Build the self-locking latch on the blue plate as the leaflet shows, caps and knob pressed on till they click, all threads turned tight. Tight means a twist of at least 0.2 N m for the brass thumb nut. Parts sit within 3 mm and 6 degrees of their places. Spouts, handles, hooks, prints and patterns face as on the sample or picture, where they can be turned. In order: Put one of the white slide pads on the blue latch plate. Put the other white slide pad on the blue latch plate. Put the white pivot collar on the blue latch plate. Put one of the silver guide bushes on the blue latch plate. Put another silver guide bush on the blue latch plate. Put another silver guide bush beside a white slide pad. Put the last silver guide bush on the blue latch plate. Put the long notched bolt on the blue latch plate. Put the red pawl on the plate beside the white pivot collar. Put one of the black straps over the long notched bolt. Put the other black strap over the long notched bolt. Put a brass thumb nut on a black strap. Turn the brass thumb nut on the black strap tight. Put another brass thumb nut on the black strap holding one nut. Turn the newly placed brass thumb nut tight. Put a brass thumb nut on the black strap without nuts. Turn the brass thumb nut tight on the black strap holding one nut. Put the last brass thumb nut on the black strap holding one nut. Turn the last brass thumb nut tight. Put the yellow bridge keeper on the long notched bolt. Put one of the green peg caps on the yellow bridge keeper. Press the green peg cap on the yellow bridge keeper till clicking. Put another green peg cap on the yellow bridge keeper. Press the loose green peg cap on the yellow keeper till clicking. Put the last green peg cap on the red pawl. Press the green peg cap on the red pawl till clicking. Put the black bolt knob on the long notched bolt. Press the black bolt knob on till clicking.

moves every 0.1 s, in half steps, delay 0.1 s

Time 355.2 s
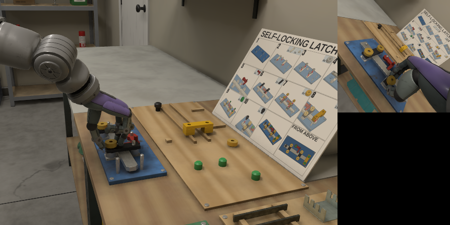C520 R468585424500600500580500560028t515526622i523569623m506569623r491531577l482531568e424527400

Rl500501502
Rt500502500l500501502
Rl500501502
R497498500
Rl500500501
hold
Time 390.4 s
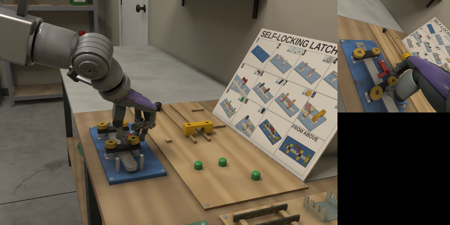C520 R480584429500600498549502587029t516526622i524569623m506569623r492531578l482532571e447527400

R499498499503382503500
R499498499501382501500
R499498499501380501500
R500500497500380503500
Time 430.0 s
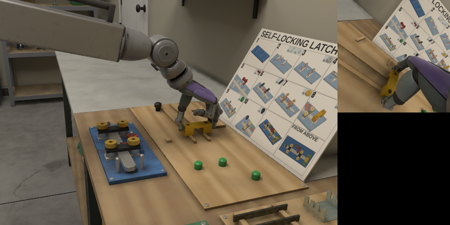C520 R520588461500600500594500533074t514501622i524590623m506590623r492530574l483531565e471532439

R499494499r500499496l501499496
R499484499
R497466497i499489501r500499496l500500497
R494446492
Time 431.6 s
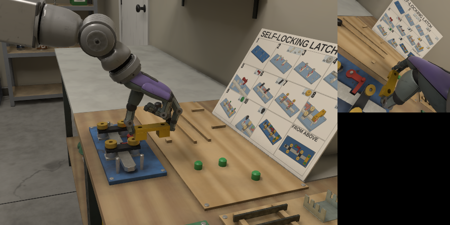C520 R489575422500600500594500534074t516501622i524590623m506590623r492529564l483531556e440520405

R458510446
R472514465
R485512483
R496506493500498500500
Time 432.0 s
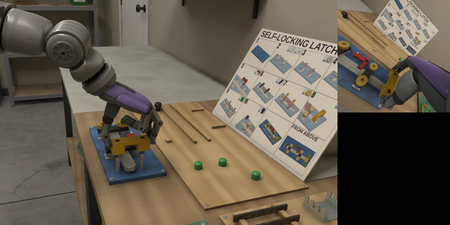C520 R480578411500600500594500534074t516501622i524590623m506590623r492529564l483531556e430522395

Rt500518499r500500498
hold
R497496500
hold
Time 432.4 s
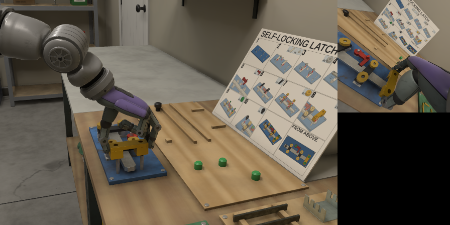C520 R480579410500600500594500535073t515501622i524590623m506590623r492529564l483531556e430522395

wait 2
R501496501500502500500
R503498503
R503500503500502500500
R500502500
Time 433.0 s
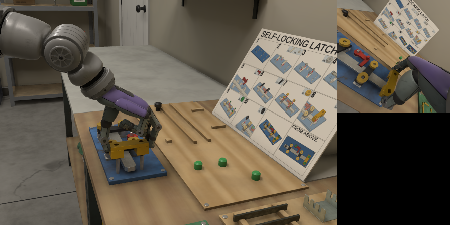C520 R480579411500600500594500534073t515501622i524590623m506590623r492529564l483531556e431523395

R499506499
R499510499
R499514499
R499518499
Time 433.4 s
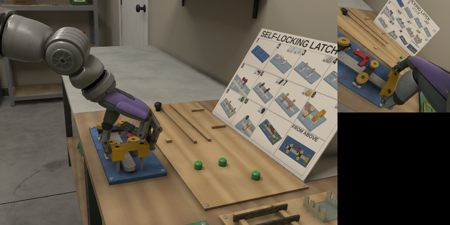C520 R481580411500600500594500534073t515501622i524590623m506590623r492529564l483531556e431524395

R499522499
R499524499
R497526500
R497524500
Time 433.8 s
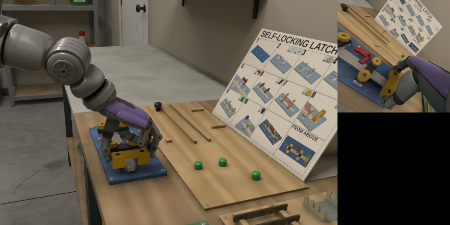C520 R481586411500600500594500534073t515501622i524590623m506590623r492529564l483531556e431529395

R499514499
hold
hold
hold
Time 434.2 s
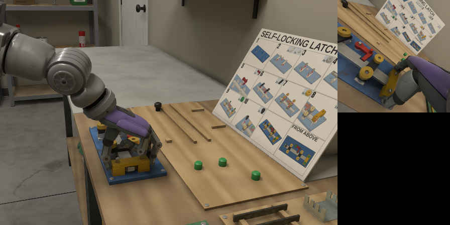C520 R481589410500600500594500534073t515501622i524590623m506590623r492529564l483531556e431531395

Rt501513500i499492501m500496500
Rt500504500i500497500m500499500r500500499
R497494500t500499500i500501500m500501500r500500501
Rr499500500
R499494499t500499500m500501500r500500499
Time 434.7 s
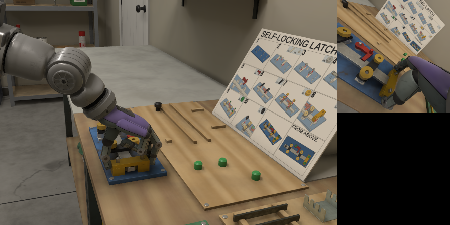C520 R480588411500600500594500534076t515500622i524592622m507591623r492529564l483531556e431530396

Rt500499500i500501500m500501500r500500499
Rt500497500i500502500m500503500
Rt500493500i500507498m500507500r500500503l500499504
Rt500495500l499500505
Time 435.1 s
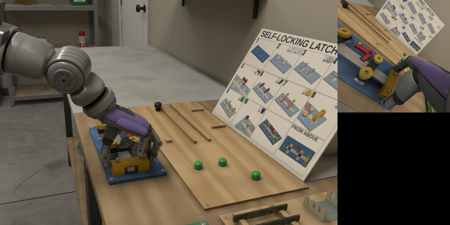C520 R480588410500600500594500534082t515497622i524594622m507594623r492529565l483531557e431530395

Rt500499500i499504499r499501509l499500507
R497492500r499501506l500500507
R497484500l500501508
R503468500i500497501m500498500r499502506l500502508
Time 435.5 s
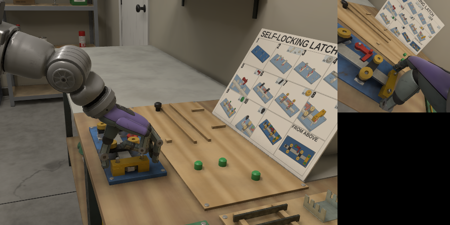C520 R480587411500600500594500534088t515495622i524599621m507599623r492529572l482531564e431530395

R513454501t500504500i500494502m500494500
R537450502t500507500i500491502m500491500
R567458505t500510500i500489502m500489500
R592474508t500511500i500489501m500489500
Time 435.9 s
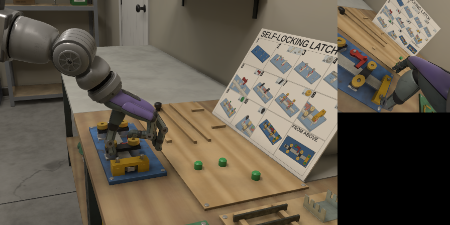C520 R485579411500600500594500534077t515500622i524592622m507592623r491531578l481532570e434524396

R608488509t500510499i500489500m500489499
R602502509t500509500i500491500m500489500
R592508508t500507500i500491500m500489500
R565514507t500507500i500491500m500489500
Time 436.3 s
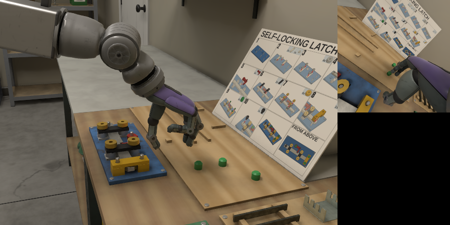C520 R507578413499600500594501534049t515513622i524577623m507577623r491531578l481532570e457523398

R538516503t500507500i500495500m500495500
R516512501t500508500i500494500m500495500
Rt500508500m500497500
R499500499t500508500
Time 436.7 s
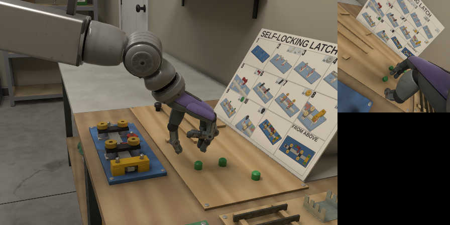C520 R512581414500600500594500534035t515520622i524571623m506570623r491531578l481532570e463525398

Rt500502499i500496499m500497499l501500500
Rt500501500i500499500m500500499
hold
Rt500502500m500501500
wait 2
R506504506500498500500
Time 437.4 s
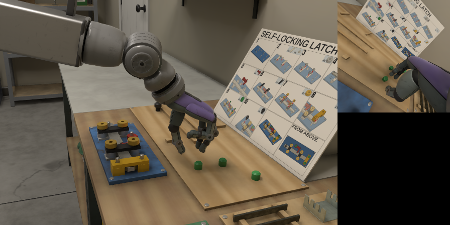C520 R512581413500600500594500534027t516526622i524568623m506568622r491531578l482532570e463526398

R514514511
R519532515
R517546514
R512546508
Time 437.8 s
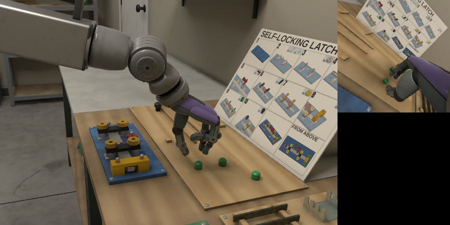C520 R515584415500600500594500534026t516526622i524568623m506568622r491531578l482532570e465528400

R504534504t499501500i500496500m500499500
R499520501t499505500i500493499m500496500
R497508500i500493499
Rt500505500i500494499m500496500
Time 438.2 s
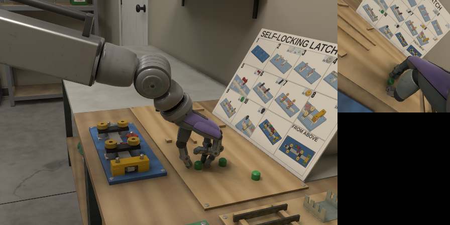C520 R516592417500600500594500534021t515529622i524563623m506566622r491531578l482532570e467535401

Rt500504500m500496500
Rt500504500m500496500
Rt500504500i500498499m500496500
Rt500499500i500497499m500498500
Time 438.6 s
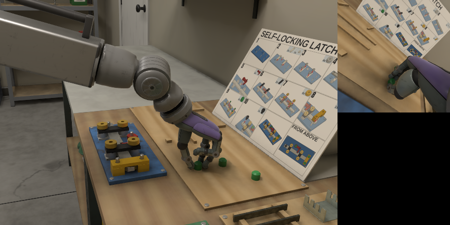C520 R516592417500600500594500534013t515533622i524560622m506562623r491531578l482532570e467535401

R499498499t501504498i500499499
Rt501509496i499497499m500497498r501499496l501499498
Rt502514495i499496499m499496497l502499496
Rt501512496m499495497r500499496
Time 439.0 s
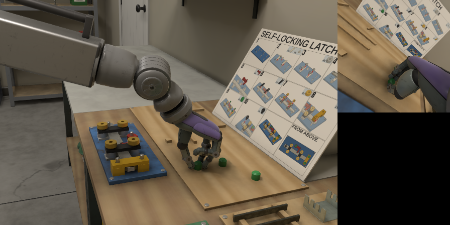C520 R516592417500600500594500534011t515533621i524559622m507561623r491531578l482532570e467535401

Rt501510497i499495499r500499496l502500496
Ri499494499m500494498r500499496l501499496
Rr500499496l501499496
Rt500507498i499495499m500495499r500499496l501499496
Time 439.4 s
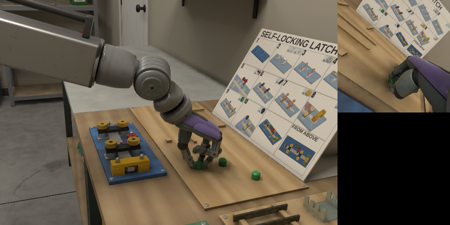C520 R516592417500600500594500534010t515535621i524559622m506562622r492530573l483531564e467535401

Rt500506498i499497499m500496499r500499496l501500496
Rm500497499r500499496
Rr500499496
R499496499r500500496l500501499
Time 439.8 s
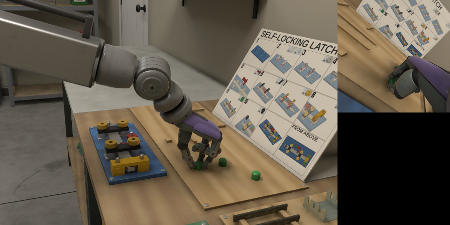C520 R516592417500600500594500534010t515534621i523558622m506561623r492529568l484530559e467535401

R499488499
R499474499
R493452499
R484434499r500500497
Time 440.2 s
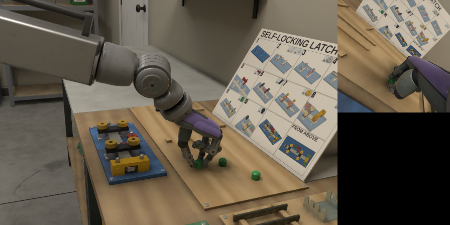C520 R516590417500600500594500534010t515534621i523558622m506561623r492529566l483531558e467533401

R456434494
R429444490
R401466486
R394486484t501509497m500495498l501500500
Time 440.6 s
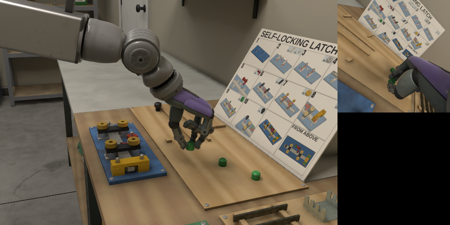C520 R509579416500600500594500534010t515534621i523558622m506561623r492529565l483531557e459523400

R396504484t501510497i499496499
R413510487
R442516492
R469516495t500506498i500498499m500496498
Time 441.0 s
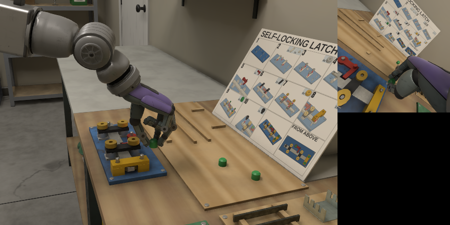C520 R490578413501600500594500534010t515534621i523558622m506561622r492529564l483531557e440522397

R486512498
hold
hold
hold
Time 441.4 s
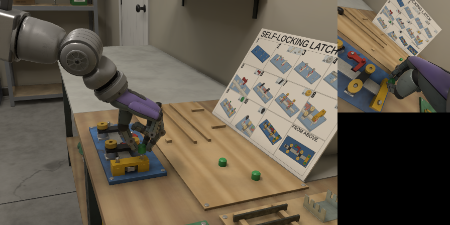C520 R486581412500600500594500534011t515534622i524558622m506561622r492529564l483531557e436524397

hold
hold
Rt501507498i499497500
hold
Rt501508497i499496499
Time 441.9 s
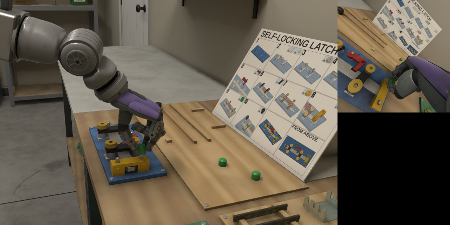C520 R486581412500600500594500534011t515534622i524559622m506561622r492529564l483531557e436524397

hold
Rm500495498
hold
R499500501
